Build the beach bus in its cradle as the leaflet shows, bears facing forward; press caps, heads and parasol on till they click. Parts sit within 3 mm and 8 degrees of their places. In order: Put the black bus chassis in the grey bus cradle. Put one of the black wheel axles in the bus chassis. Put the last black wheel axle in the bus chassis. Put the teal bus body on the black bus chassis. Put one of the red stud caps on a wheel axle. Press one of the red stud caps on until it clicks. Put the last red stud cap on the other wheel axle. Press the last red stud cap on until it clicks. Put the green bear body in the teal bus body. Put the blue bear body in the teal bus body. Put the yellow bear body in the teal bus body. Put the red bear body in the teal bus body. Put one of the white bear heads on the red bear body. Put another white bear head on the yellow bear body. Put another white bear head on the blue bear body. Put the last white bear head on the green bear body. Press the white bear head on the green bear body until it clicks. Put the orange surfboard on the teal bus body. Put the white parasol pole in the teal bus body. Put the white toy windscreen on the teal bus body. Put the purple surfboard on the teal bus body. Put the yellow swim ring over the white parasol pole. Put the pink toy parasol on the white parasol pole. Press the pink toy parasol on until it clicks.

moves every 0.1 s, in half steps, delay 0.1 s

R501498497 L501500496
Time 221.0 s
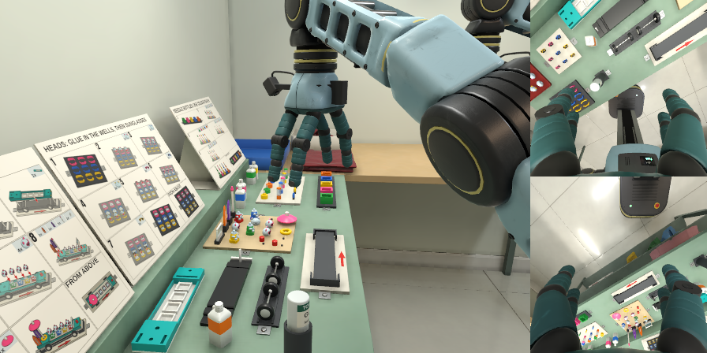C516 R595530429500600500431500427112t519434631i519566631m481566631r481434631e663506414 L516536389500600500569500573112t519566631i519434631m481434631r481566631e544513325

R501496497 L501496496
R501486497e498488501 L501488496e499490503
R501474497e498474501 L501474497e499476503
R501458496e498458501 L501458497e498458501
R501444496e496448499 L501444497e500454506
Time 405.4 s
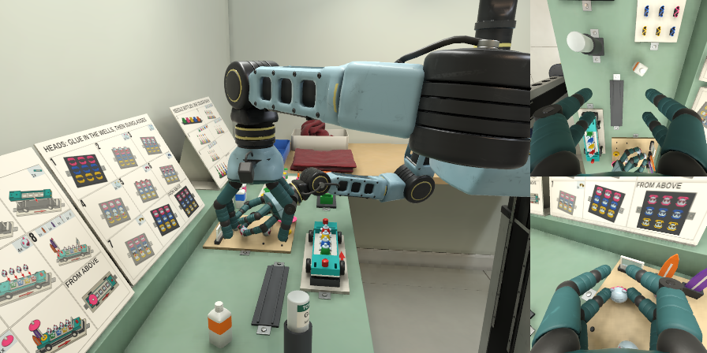C516 R485599482410534472471501596018t519483631i519517631m481519632r481482631e608584514 L495562393500600500401500516069t519543631i519457631m481457631r481543631e542509332

R503504503495502521500
hold
R503500501m500483494
Rr500516494
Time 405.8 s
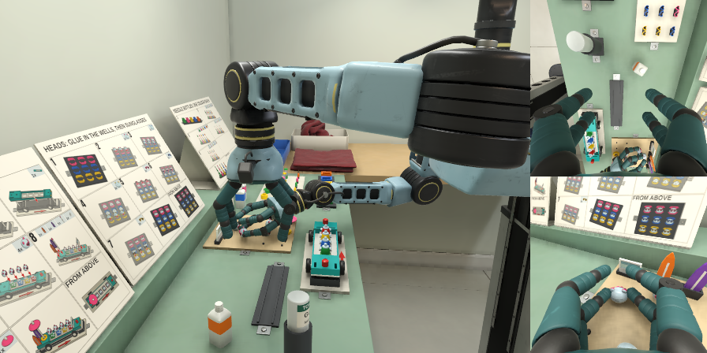C516 R485599482408528472471500596018t519483631i519517631m481519632r481482631e611584513 L495562392500600500401500516069t519543631i519457631m481457631r481543631e542509332

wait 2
R502504499m500482493
R502510499501500502500
R502514499r500517493e500502489
R502514499e502504487
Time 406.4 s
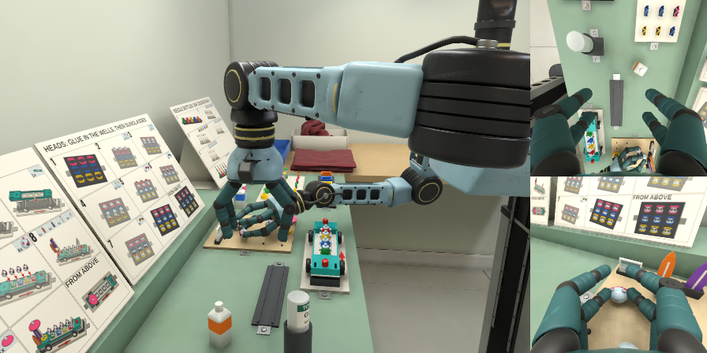C516 R485600482408527472471500596018t519483631i519517631m481519631r481482631e611584512 L495562392500600500401500516069t519543631i519457631m481457631r481543631e542509332

R502510499e501504485
R502506499t500494500i500507500m500488494r500511495e500502487
R503504501t500491500i500509500m500492494r500507495
Rm500493495r500505496
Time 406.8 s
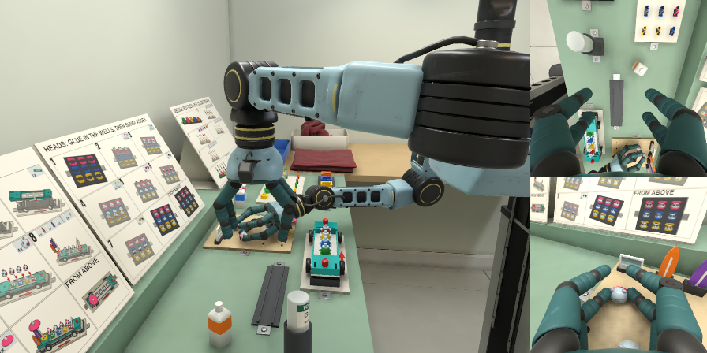C516 R485602481408527472471500596025t519479631i519520631m481519631r481482631e611585510 L495562392500600500401500516069t519543631i519457631m481457631r481543631e542509332

Rm500494496r500504496
Rm500496498r500503498
Rm500497498r500502498
Rm500499499r500501499
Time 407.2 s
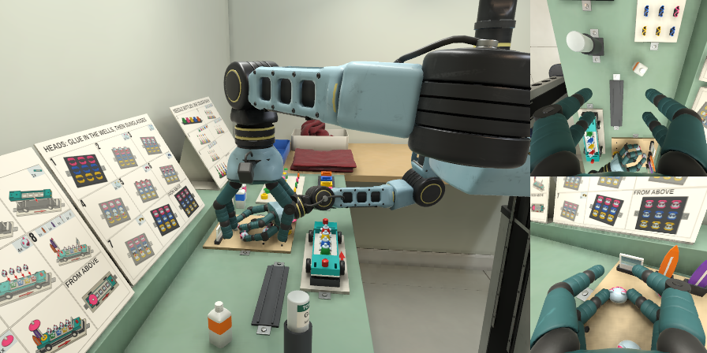C516 R485602481408527472471500596036t519474631i519526631m481519629r481480629e611585510 L495562392500600500401500516069t519543631i519457631m481457631r481543631e542509332

Rm500500501r500501500
Rm500501501r500500501
Rm500502501r500498501
Rm500502501r500497501
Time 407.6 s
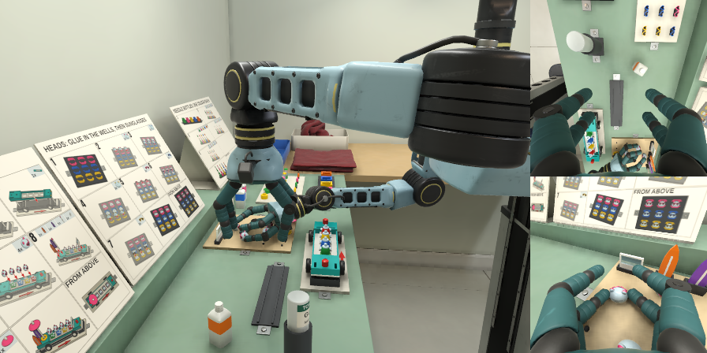C516 R485602481408527472471500596036t519474631i519526631m481521629r481479629e611585510 L495562392500600500401500516069t519543631i519457631m481457631r481543631e542509332

Rm500504501r500496501
Rm500505501r500496501
R503490501m500504501r500497501
R503476501r500498501e501504480
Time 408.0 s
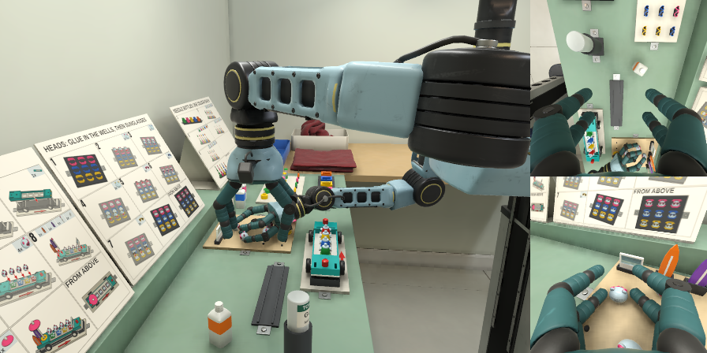C516 R485602481408527472471500596036t519474631i519526631m481525631r481475630e611585510 L495562392500600500401500516069t519543631i519457631m481457631r481543631e542509332

R500464500e501506472
R500462500501500497500
R499468498503500490500
R497478499506500481500
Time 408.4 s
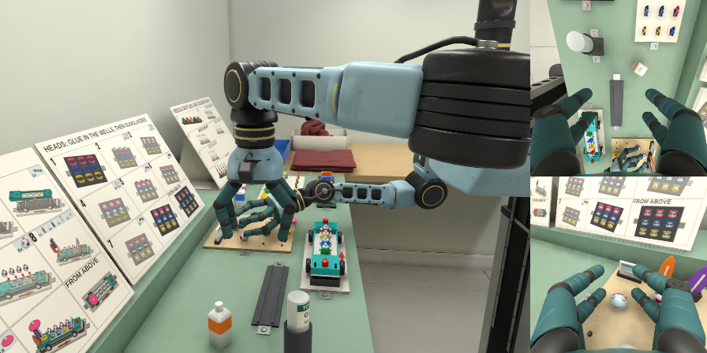C516 R485596481409530472471500596036t519474631i519526631m481526631r481474631e611586506 L495562392500600500401500516069t519543631i519457631m481457631r481543631e542509332

R496484499509500471500
R496488499512500462500
R494484496512500457500e431488546
R494486500514500455500e417478577
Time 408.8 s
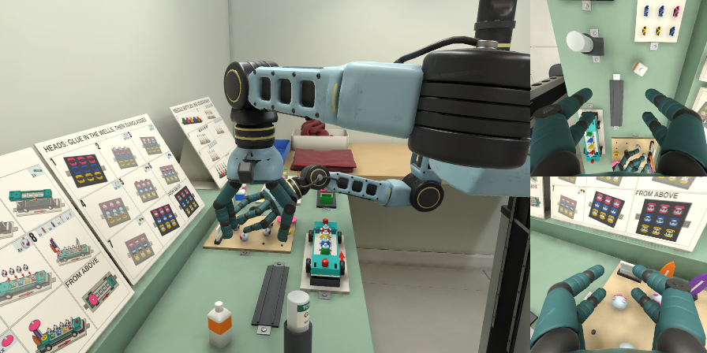C516 R484595480416548474471500596036t519474631i519526631m481526631r481474631e604586503 L495562392500600500401500516069t519543631i519457631m481457631r481543631e542509332

R494488502515502454500e410472570
R493490505515502452500e406468546
R494488500513500453500e399460538
R493488498513500453500e396448542
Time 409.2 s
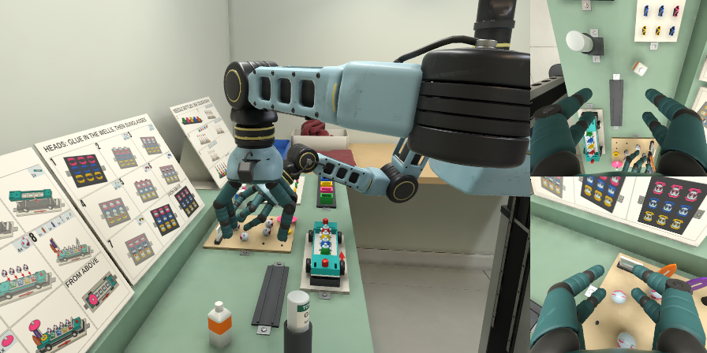C516 R483594481431570480471500596036t519474631i519526631m481526631r481474631e589581514 L495562392500600500401500516069t519543631i519457631m481457631r481543631e542509332

R493488498514500455500e398442536
R492490501514500457500e405438526
R494490502512500462500e420444514
R496492501508498469500e438454505
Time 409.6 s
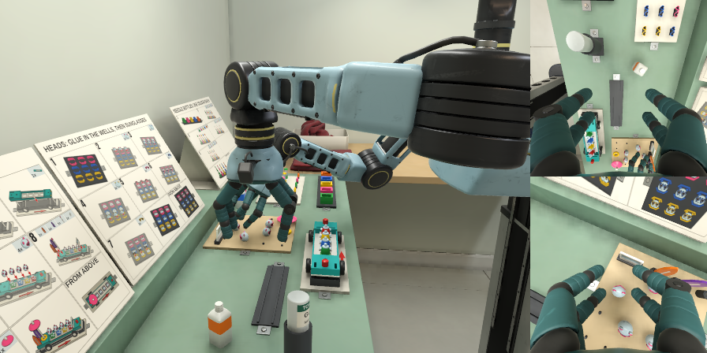C516 R481593480451586486472499596036t519474631i519526631m481526631r481474631e574571519 L495562392500600500401500516069t519543631i519457631m481457631r481543631e542509332

R498492501505500479500e458468502
hold
R502496499501500496500
hold
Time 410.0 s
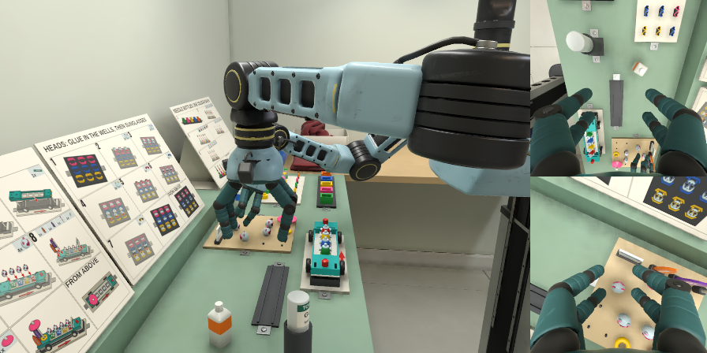C516 R481592480459591488471500596036t519474631i519526631m481526631r481474631e569567519 L495562392500600500401500516069t519543631i519457631m481457631r481543631e542509332

hold
hold
R503508503499500503500
R503518503498502505500e511502513
R505526502496504508500e516504520
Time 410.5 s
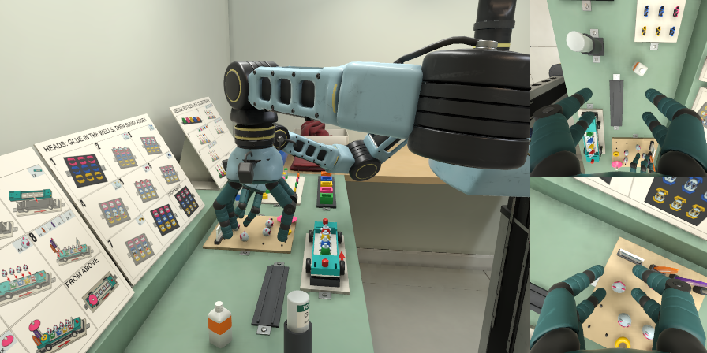C516 R481593480459590488472500596036t519474631i519526631m481526631r481474631e569568520 L495562392500600500401500516069t519543631i519457631m481457631r481543631e542509332

R504526501497504510500e516502520
R504518501
hold
hold
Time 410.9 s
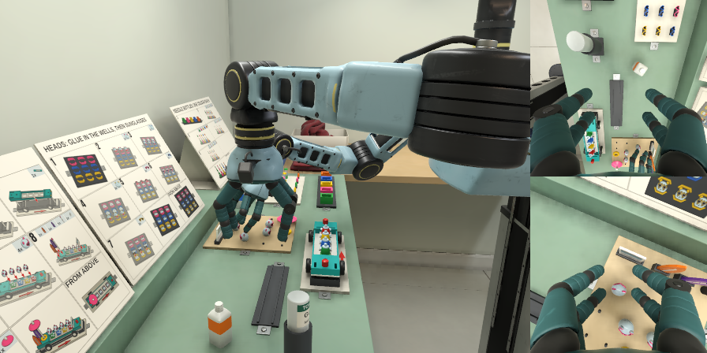C516 R481597480455588487473500596036t519474631i519526631m481526631r481474631e572568523 L495562392500600500401500516069t519543631i519457631m481457631r481543631e542509332

hold
R503514501500502500500
R503528503e503500508
R503538501e503496514
R501538502e502496512
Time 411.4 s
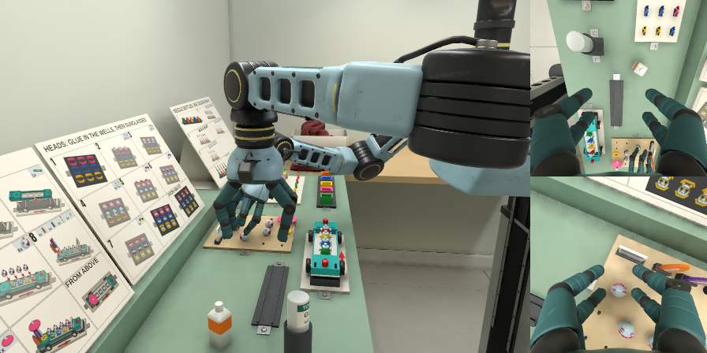C516 R482600480455588488474500597036t519474631i519526631m481526631r481474631e572568524 L495562392500600500401500516069t519543631i519457631m481457631r481543631e542509332

R503526501
hold
hold
Rt500505500i500496500m500495500r500505500
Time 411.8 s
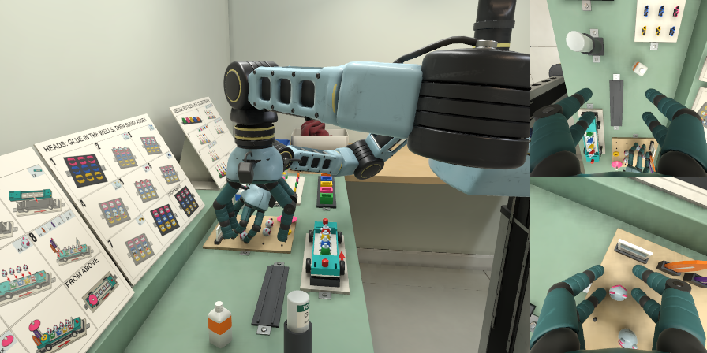C516 R482604481455588488474500597036t519474631i519526631m481526631r481474631e573568524 L495562392500600500401500516069t519543631i519457631m481457631r481543631e542509332

hold
Rt500505500i500496500m500495500r500505500
Rt500505500i500496500m500495500r500505500
Rt500504500i500496500m500496500r500505500
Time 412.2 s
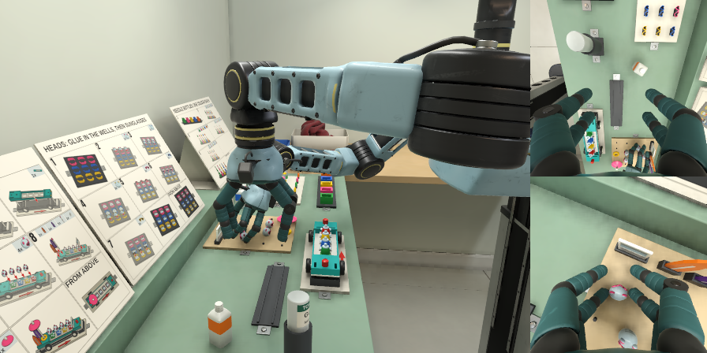C516 R482604481455588488474500597027t519479631i519522631m481521631r481479631e573568524 L495562392500600500401500516069t519543631i519457631m481457631r481543631e542509332

Rt500503500i500496500m500500501r500501500
Rm500496499r500504499
Rt500504498i500494498m500491497r500509497
Rt500506497i500490496m500486495r500514495
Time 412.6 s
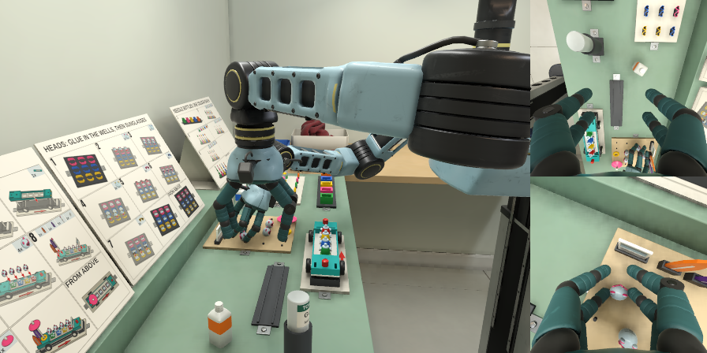C516 R482604481455588488474500597017t519483630i519517630m481520631r481480631e573568524 L495562392500600500401500516069t519543631i519457631m481457631r481543631e542509332

hold
Rt500503499
hold
hold
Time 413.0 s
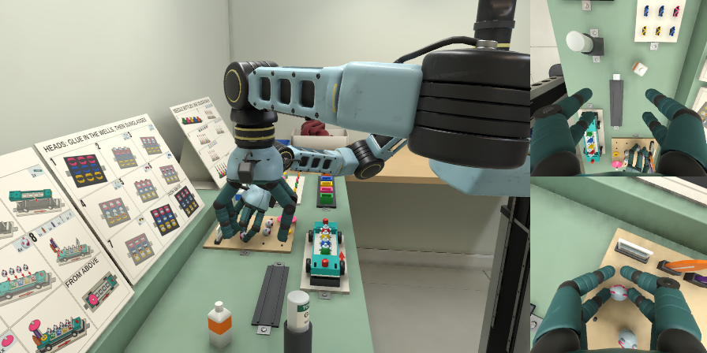C516 R482604481455588488474500597004t519489628i519509627m481519631r481481631e573568524 L495562392500600500401500516069t519543631i519457631m481457631r481543631e542509332

R503488501500504500500
R506476500500508500500i500500501r500512496
R513466500500516500500i500501501m500488496e494490506
R519462500500526500500t500499500r500511496e492486513
R525458499500534500500t500494503i500508504m500498500r500502500e489480517
